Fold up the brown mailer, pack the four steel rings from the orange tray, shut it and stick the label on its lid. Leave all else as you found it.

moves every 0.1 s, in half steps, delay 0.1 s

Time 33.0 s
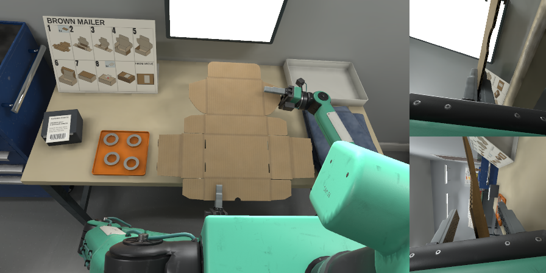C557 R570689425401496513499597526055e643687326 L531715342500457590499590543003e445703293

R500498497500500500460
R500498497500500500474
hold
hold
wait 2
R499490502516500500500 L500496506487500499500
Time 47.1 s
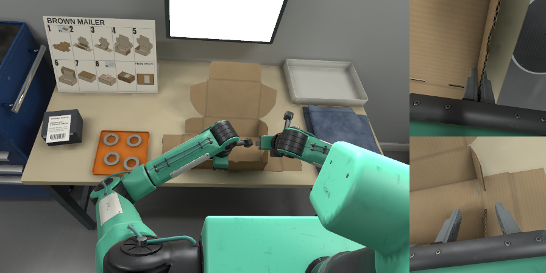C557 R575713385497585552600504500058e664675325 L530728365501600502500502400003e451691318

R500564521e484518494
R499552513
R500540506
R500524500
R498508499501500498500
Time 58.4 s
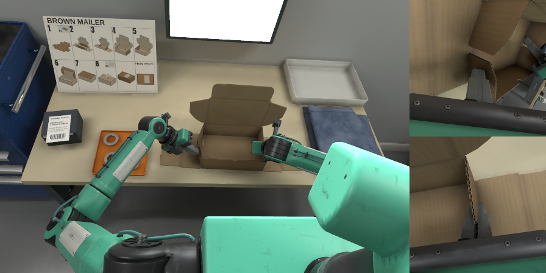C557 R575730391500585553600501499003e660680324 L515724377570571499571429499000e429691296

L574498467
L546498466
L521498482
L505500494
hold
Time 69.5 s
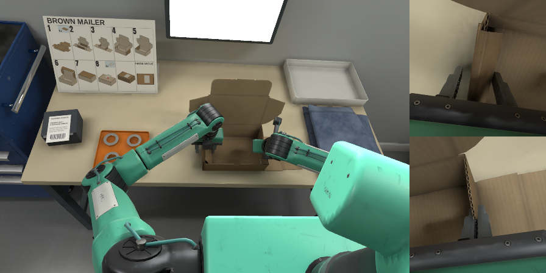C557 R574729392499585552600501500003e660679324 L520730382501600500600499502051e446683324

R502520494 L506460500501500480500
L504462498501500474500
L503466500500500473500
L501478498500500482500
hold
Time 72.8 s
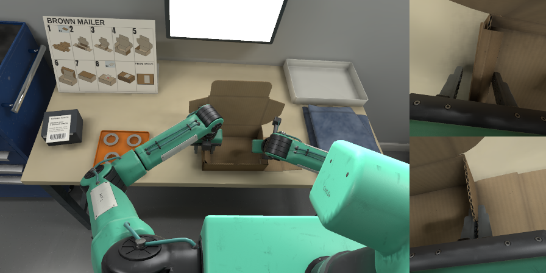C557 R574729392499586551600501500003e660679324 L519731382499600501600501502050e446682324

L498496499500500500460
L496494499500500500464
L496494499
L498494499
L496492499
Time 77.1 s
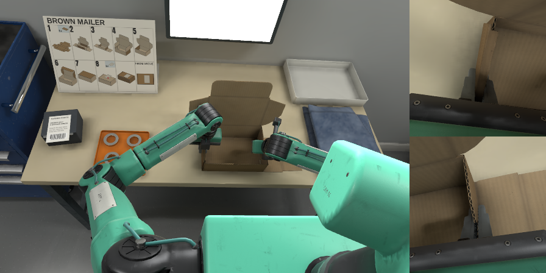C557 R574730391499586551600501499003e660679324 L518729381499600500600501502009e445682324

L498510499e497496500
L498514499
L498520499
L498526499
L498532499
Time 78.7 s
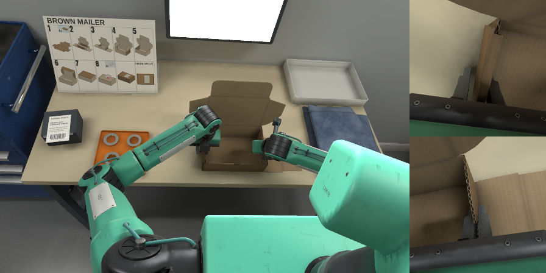C557 R574730391499586551600501499003e660679324 L517732382500600504600500501023e444682323

L499488510540500500500
L499494510543500500500
L499496510541500501500
L498498509531500501500
L499502507521500500500
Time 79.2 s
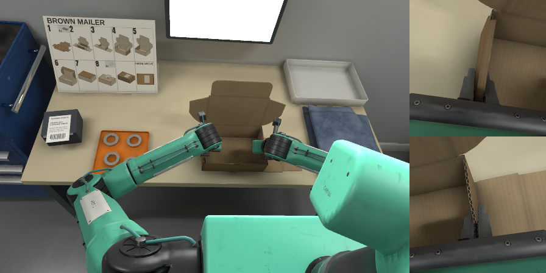C557 R574730391499586551600501499003e660679324 L518730384499592538600501501011e438684316

L498508506513500501500
L497512503
L497516500
L497520500e500500503
hold
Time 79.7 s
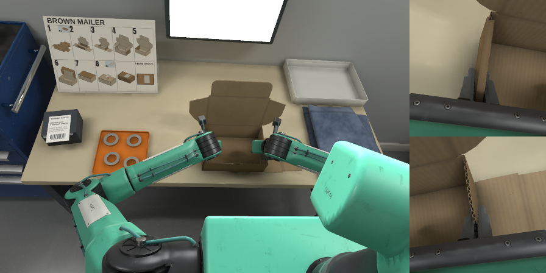C557 R574730391500586551600501499003e659679324 L518730385499588547600500501011e437685314

hold
hold
hold
hold
hold
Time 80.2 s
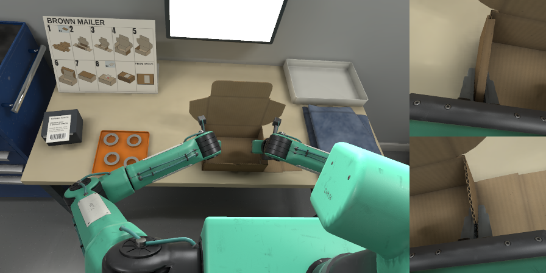C557 R574730391500586551600501499003e659679324 L518731385499589546600500501011e437685315

hold
hold
hold
L496516502504500501497
hold
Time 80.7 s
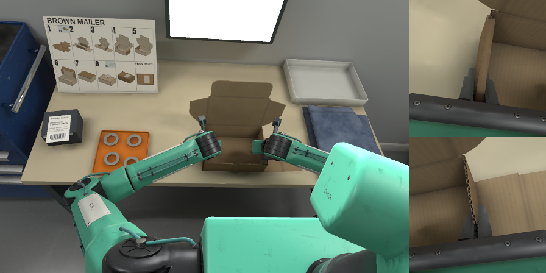C557 R574730391500586551600501499003e659679324 L518731385499589546600500501010e437685315

hold
hold
L497516503503500500497
hold
hold
L497518503
L497520503
L496522505
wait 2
L496526505
L497528503
L497530503
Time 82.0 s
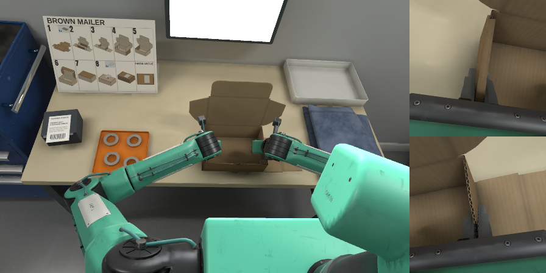C557 R574730391500586551600501499003e659679324 L518731385499589546600500501009e437685315

L497532503
L497534503
L497536503
L497536503503500500508
hold
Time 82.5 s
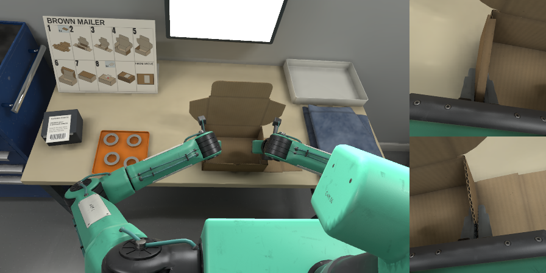C557 R574730391500586551600501499003e659679324 L518731385499589546600500502009e437685315

hold
hold
hold
hold
R500500500500500500500
hold
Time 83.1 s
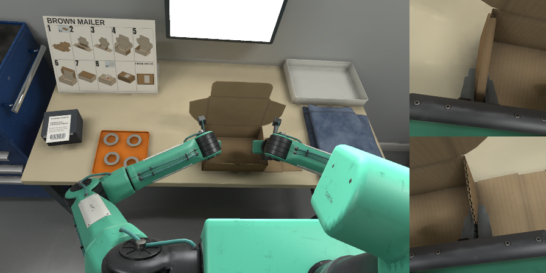C557 R574730391500586551600501499003e659679324 L518731385499589545600500502010e437685315

R500500503
hold
R499500502500500500500
hold
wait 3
R499500502500500500540 L497528503504500501490
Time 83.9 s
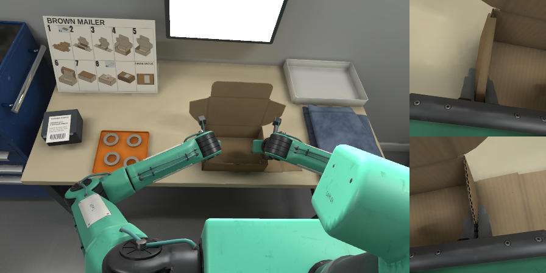C557 R574730391500587550600501499003e659679325 L518731385499589545600500502010e437685315

R500496500503500500540 L497526503
R500478497508500499540 L497522503
R499456489508500499540 L499518502
R500426476504500501540 L497516500
R505410464498498506536 L497512500
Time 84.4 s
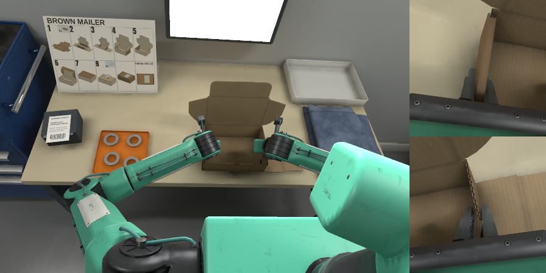C557 R574724389500585553600500499025e660679324 L518731385500589545600500501009e437685315

R515416452490494518500e550466488 L498508499
R525430447481492531500 L498506499503498500500
R540456458474490539500 L500502497
R548482473472486542500 L500498497
R558496485472486544500
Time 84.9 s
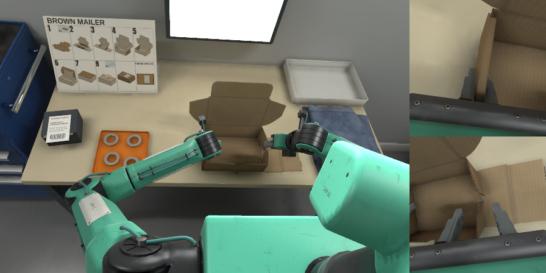C557 R582706378473589537596527505050e679669315 L518731385499589545600501502009e437685315

R570498492472488544500
R581502499472488544500
R587502507472488544500
R592504516474488541500
R591504521477490538500
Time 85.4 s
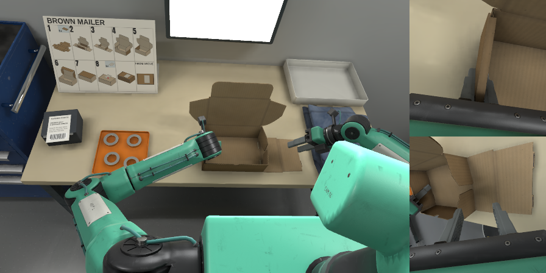C557 R601706379440579513580560504050e693660301 L518731385499589545600501502009e437685315

R577504522482492532500
R558502519487494524500
R532502509492496515500 L498500499502500501500
hold
R498500499
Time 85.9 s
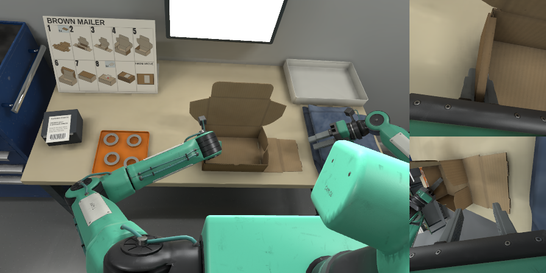C557 R617707384423564500564577500050e695661297 L518731385499589545600501501009e437685315

hold
hold
hold
R497500497
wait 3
R524510500500500506500 L500472500
R547520504501500511500 L499442502
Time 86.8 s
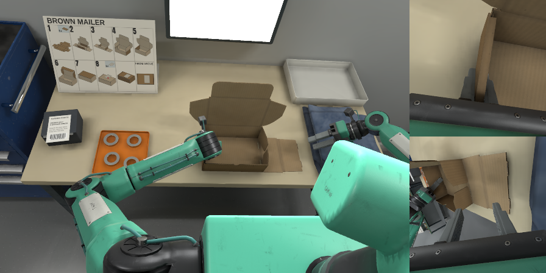C557 R617707384423564500564577500050e694661297 L518731385499589545600501501009e437685315

R549520505500500516500 L500410503
R532514506500500518500 L500394503500500500500e498466536
R513506506501500517500 L499386504e501460541
R498498506500500516500 L498390506e506462539
R471492509500500518500 L498418509e508472531
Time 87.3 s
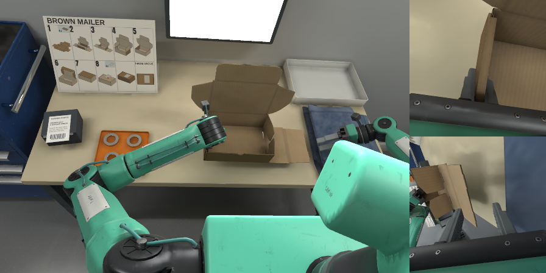C557 R626712386415553500553585500050e693665296 L518709386498589546600502501009e437678322

R447488512500500524500 L499454513
R424486514499500528500 L498492514500500500500
R413486514499500531500e455544524 L498516514
R412488513502500531500 L499536513500500503500
R419490514502500528500 L499542513502500504500
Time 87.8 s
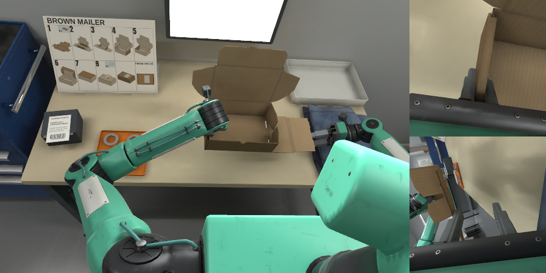C557 R610709390404529499529596500050e683676301 L518701390497589545600503502009e438675326

R421498511500500518500 L508540512
R420506510499500510500 L515536510501502493500
R429514512500500500500 L514536512
R440516514501500493500 L507540514501504490500
R456514517500500484500 L502546515
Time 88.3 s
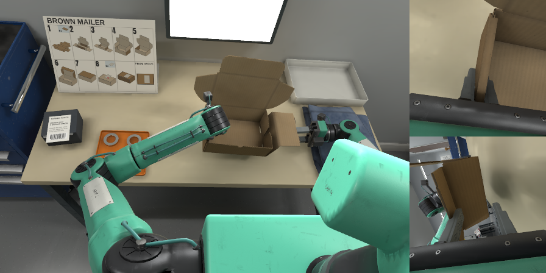C557 R594709393401517500517599500050e674683305 L517711394492589545600508502009e441677325

R469512518500500479500 L505548515
R467508514500500473500e501476535 L508548515501502493500e507512495
R458504511501500466500 L511544512e505510494
R445500508500500460500 L513536509501502490500e505512494
R435500504500500457500 L517530504502502491500
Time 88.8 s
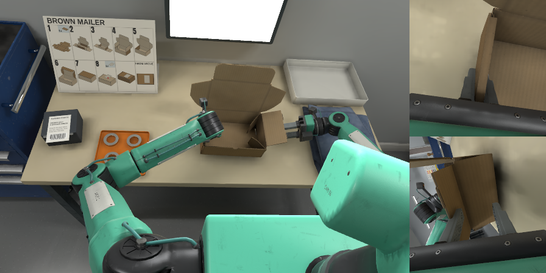C557 R587712398406535500535594500049e673679312 L516725399494589545600505502009e441681323

R446508504500500457500 L503524503
R456510502501500459500 L500518500
R464512498501500459500 L500510497
R474512496500500460500 L503502497
R484512497500500460500
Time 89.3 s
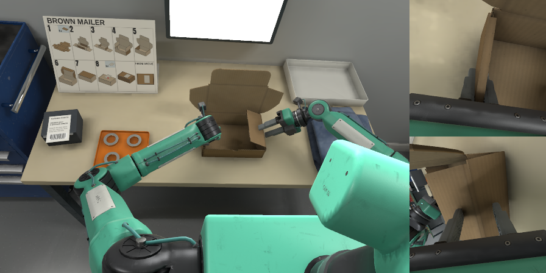C557 R573713399425566500566575500050e670670324 L517731400498589545600501502009e442683321

R494510498500500460500
R500506497500500473500
hold
hold
hold
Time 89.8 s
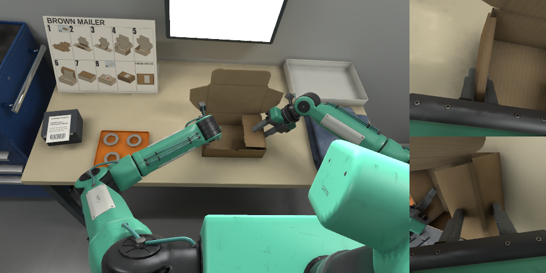C557 R571715399444583500583556500050e667664331 L518731400498590544600501502009e443683322

hold
hold
R498508499500498484500
R498512499499498470500
R498514499499500462500e464472541
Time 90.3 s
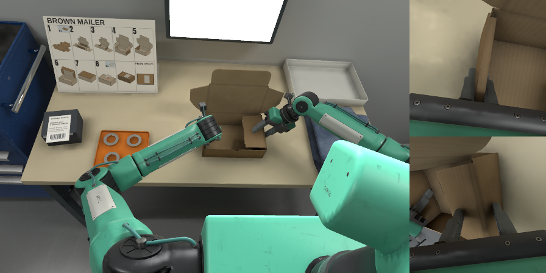C557 R571716399453588500588547501050e664662334 L518731399498590544600501502009e442683322

R500518497500500460500e462474541
R501520498500500460500e456480538
R504522498500500463500e454486534
R507528498500500463500
R510534498501500466500
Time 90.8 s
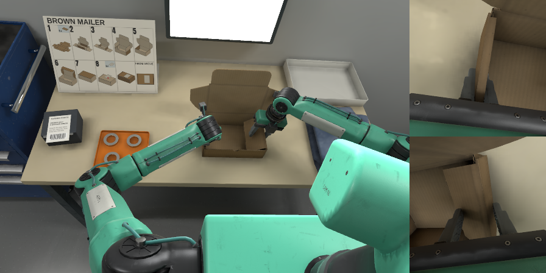C557 R571721399482598500598518500050e656658342 L518731400498589545600501502009e443683322

R513536498500500473500
R513534498500500482500
R508522499499500489500
hold
R501498498501500498500
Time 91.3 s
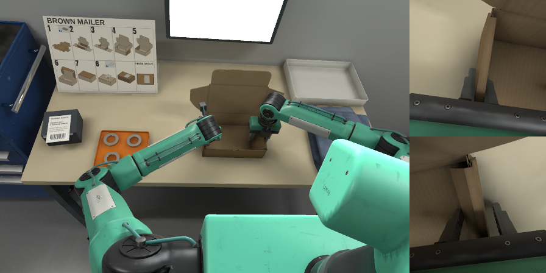C557 R573729399500600500600500500050e648658345 L518731399498589545600501502009e443683322

hold
L498500499
R501498498500500500460
R501496498500500500460
R504494498500500500460
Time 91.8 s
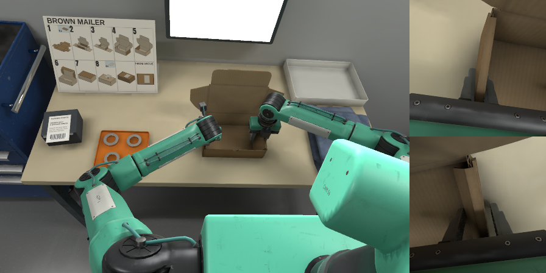C557 R573729399500600500600500500032e648658345 L518731399498589545600501502009e443683321

R506492500500500500475
R500492497
R501490498
R503490500
R501490498
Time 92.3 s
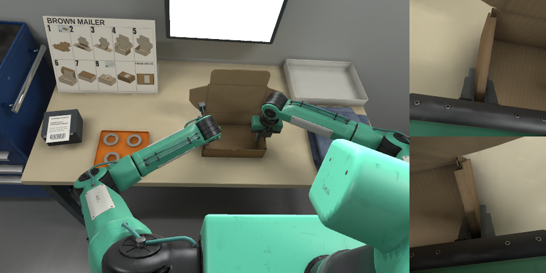C557 R575728399500600501600500501009e650658345 L518731400499589545600500502009e442683321

hold
R498494499
hold
R498496499502502501508
R500496503517502502500
R501498508536500502500
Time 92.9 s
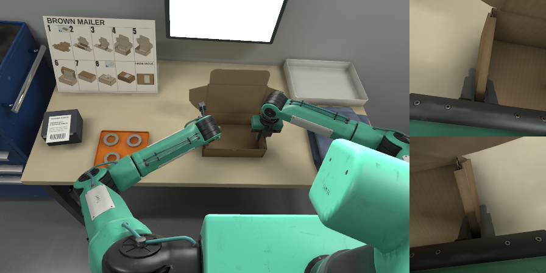C557 R575728399501600501600499501009e650657345 L518731400499589545600500502009e442683321

R501498511546500503508 L500502497500500503500
R499500510547500501500e527504484
R499502510545500500500
R499502507540500500500
R500508503526500501500 L501500498
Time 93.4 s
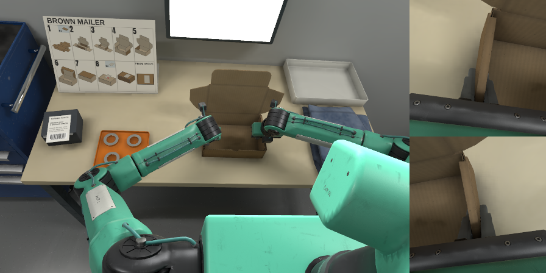C557 R575728403500593536600500501010e657658341 L518731400499589545600501501009e442683321

R500516500511500499500
R501520498
R501524498
R501528498 L502498501
R501530498
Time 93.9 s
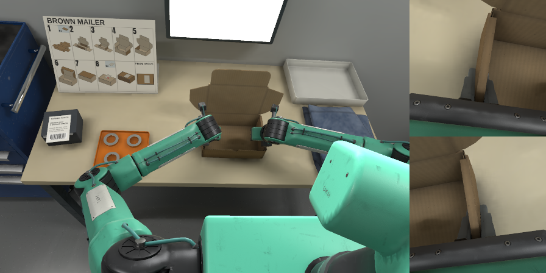C557 R574729403499588547600500501010e658661339 L517731399498590543600501502009e443683322

R501528498
hold
hold
R500500500500500500500
hold
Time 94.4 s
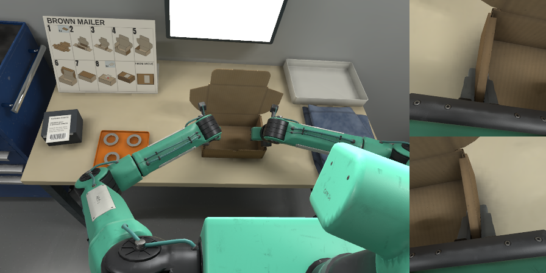C557 R574730403499589545600500501010e657661339 L517731399498590543600501502009e443683322

hold
hold
hold
R500498497
hold
hold
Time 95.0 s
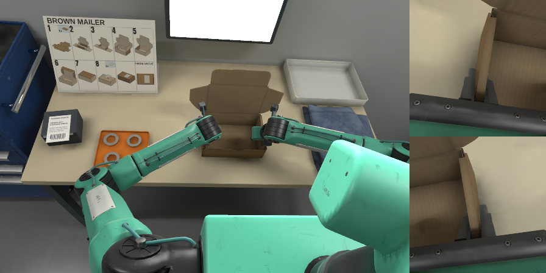C557 R575729404499589545600501501010e658661339 L518731400498589545600501502009e442683322

hold
R500500500500500500535 L501500498502500501540
L501500498502500501540
L500502497502500501540
R500500497 L500502497500500500533
hold
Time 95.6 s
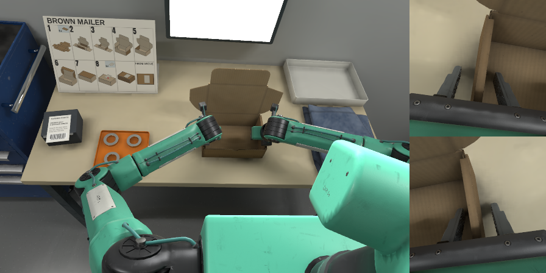C557 R575729404499589545600501501045e658661339 L518731400498589545600502502066e443683322

hold
R501498498 L500498497
R501490498503502500500 L498476496499500502500
R501476498 L498448493496500502500
R500444497 L495418493
R501414496500498500500 L491404492494500500500
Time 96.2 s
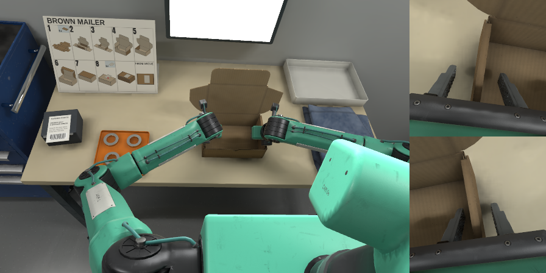C557 R575727404499589546600501500045e658660339 L518726399498590543600502502072e442681323

R505402491500494500500e521454510 L475402486483502498500
R512402486502490501500e531450504 L457412479473502498500e473454522
R525416477506482502500e551456484 L432436478471494496500e461458506
R538430469511474502500e568462464 L409458479473486498500
R548440470513468503500 L398474480476480497500
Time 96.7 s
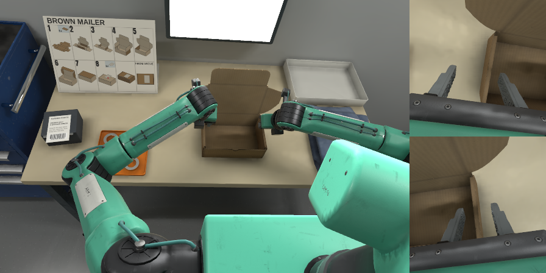C557 R578703400493587548599501511045e671647337 L506703395499596526600500504072e433670326

R549448474513466503500 L395480480480476496500
R548458481513468503500 L396490479481474497500
R550466485511468502500 L396494473483474498500
R543476490510472504500 L409504452484474497500
R536486495509476502500 L419510432487474497500
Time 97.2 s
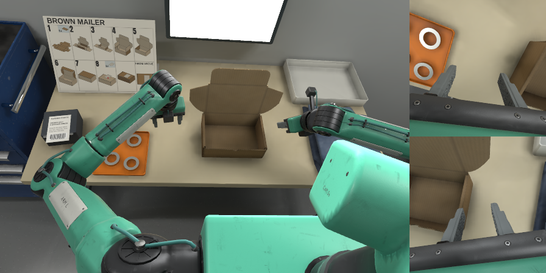C557 R590692395478582553593501537045e686640324 L482699390498599510597499523072e421667318

R520494496506486502500 L431518421489476498500
R507496498 L432524420490480499500
R501498498500500500500 L430534428493488499500
L425540443497494500500
L432542459
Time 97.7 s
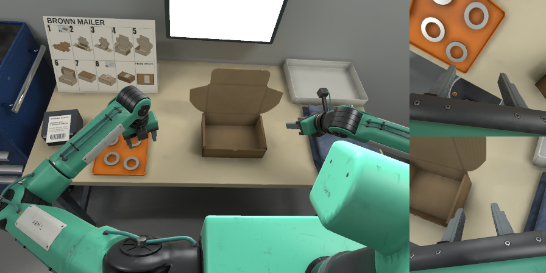C557 R595690394471579554588500547045e692638318 L462705371499600500591500541072e406664298

L446538474
L468524488
L488508495
hold
hold
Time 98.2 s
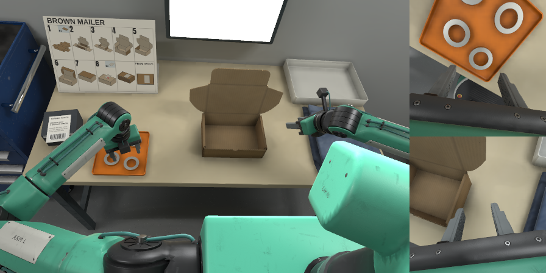C557 R595690394471579554588500547045e692638318 L450713365499600500591501542072e400660287

hold
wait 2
L500496497
R503498497
hold
hold
